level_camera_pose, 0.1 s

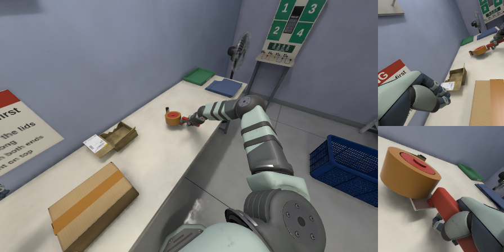R -4 616 595, -27 96 2, 3 -2 100, 0, tips 14 37 101, 17 44 104, 4 24 69, -8 19 64. L -486 356 100, 31 91 28, 16 24 -96, 0, tips 11 -34 104, 18 -42 105, 3 -42 105, -11 -42 102. Base. Head -30 46. Camera 647, 0 72 69, 100 0 0
R499654399473596502503498600000t500500500i500500500m500500500r500500500 L379589275531591528516524404000t500500500i500500500m500500500r500500500 B500500500 E500500

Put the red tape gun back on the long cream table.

R499655399471596503503498600000t500513494i500487494m501499494r500499496 Lt502497499i500502500m500500499
